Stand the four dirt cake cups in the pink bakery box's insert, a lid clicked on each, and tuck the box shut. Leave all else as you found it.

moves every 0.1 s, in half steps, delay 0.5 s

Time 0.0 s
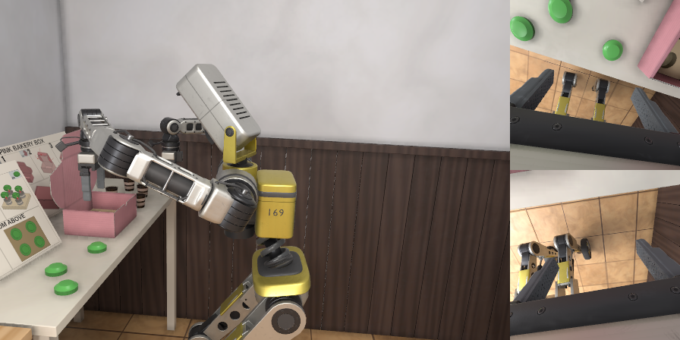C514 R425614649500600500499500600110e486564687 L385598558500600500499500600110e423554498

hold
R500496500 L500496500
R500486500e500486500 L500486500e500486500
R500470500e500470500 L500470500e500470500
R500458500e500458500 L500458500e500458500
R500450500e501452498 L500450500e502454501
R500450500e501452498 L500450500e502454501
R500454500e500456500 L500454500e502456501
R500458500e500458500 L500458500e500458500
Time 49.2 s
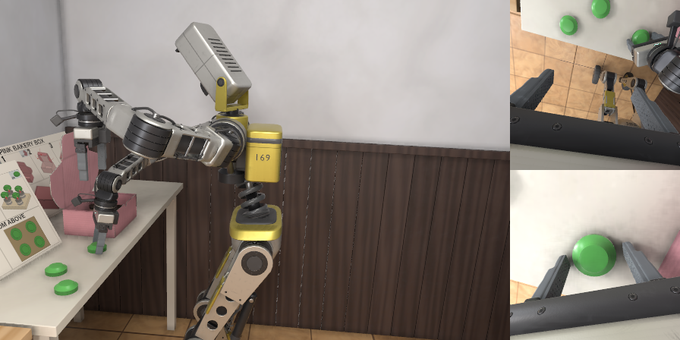C514 R381647570481598491458500591075e415579642 L394576532500600500506500600110e442539481

hold
R499464504
R495430509
R487414523500508500500
R480414535501518498500e487454533
R473416547501522498500e487450536
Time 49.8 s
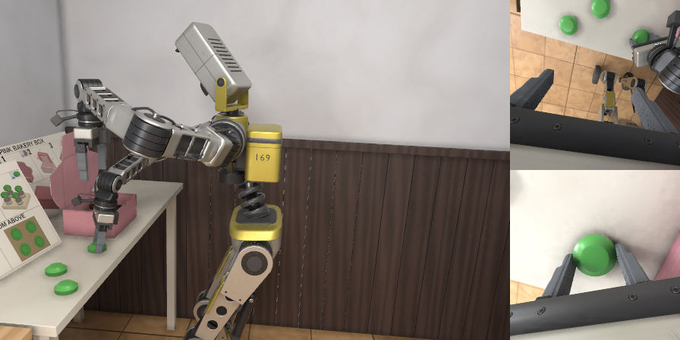C514 R381647570481598491458500591057e415579642 L394576532500600500506500600110e442539481

R469422555500524500500
R463434565500526500500
R460446573500526500500
R457464580500526500500
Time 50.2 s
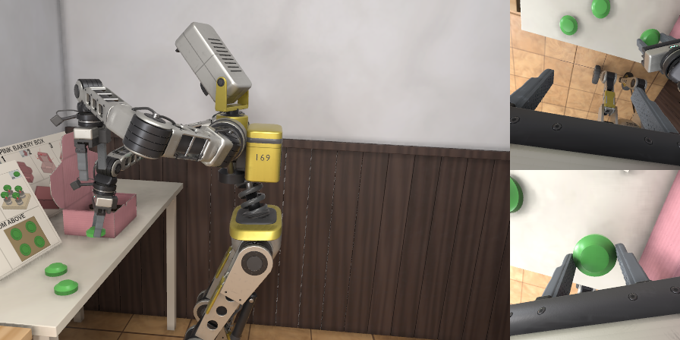C514 R378630575481598492464500593057e411571647 L394576532500600500506500600110e442539481

R454484584503526500500
R452512582501526498500
R456534578500524500500e506510538
R467546561502520501500
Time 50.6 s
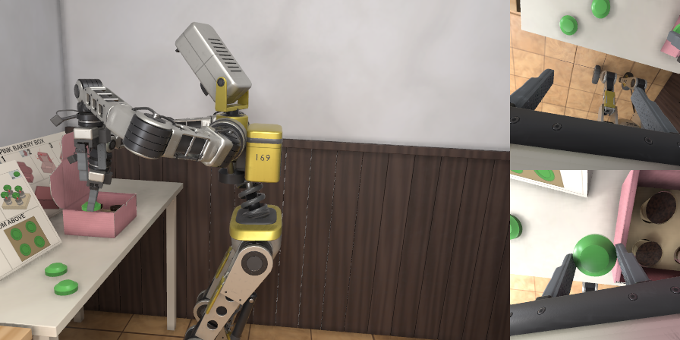C514 R370615588480598496482501598057e410563657 L394576532500600500506500600110e442539481

R478542541502516501500
R489526520
hold
R500500500
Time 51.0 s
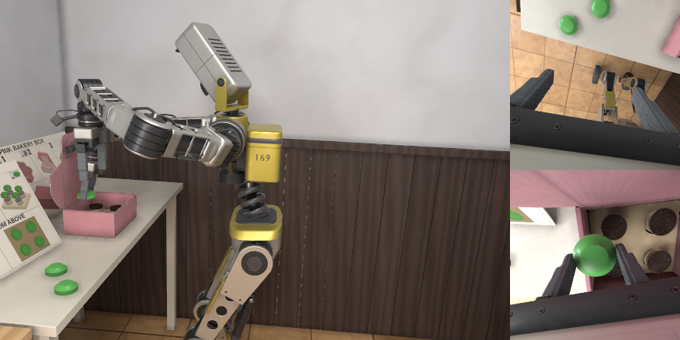C514 R360617606480598500502500600057e411564666 L394576532500600500506500600110e442539481

hold
R500504500500502503500
R500522500500502516500
R500540500500500526500
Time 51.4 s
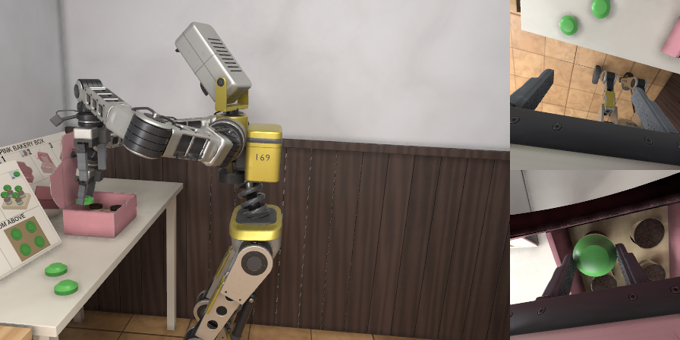C514 R357622611479598502509500600057e411566668 L394576532500600500506500600110e442539481

R501542498501498521500
R500532497500500513500
R496518499501500506500
R493506502500500500500
R494504501499500489500
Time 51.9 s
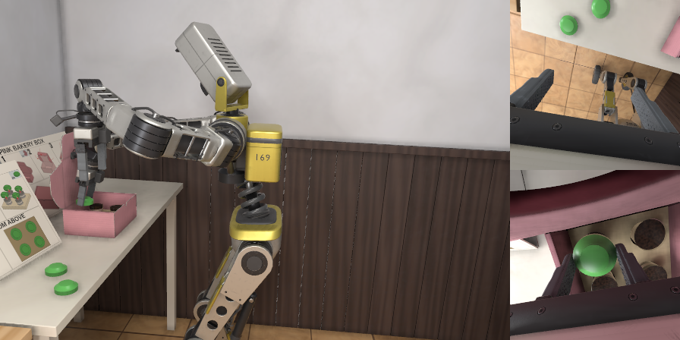C514 R357626611472596503509500600057e412569671 L394576532500600500506500600110e442539481

R497508500497500478500
R500512500497500475500
R500516500499500482500
R498520499499500492500
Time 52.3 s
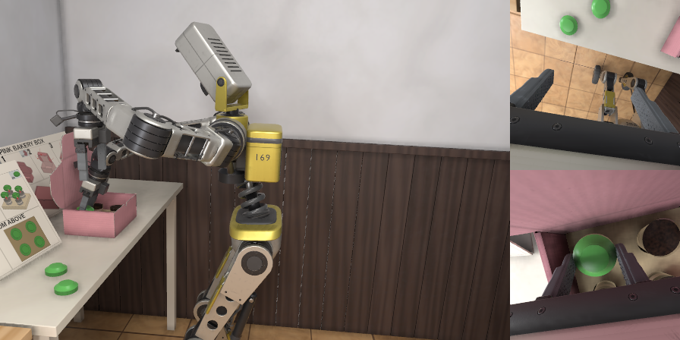C514 R357631611464593503509500600057e413571671 L394576532500600500506500600110e442539481

R497522500
R499524502
R499522502
R499510502e499496502
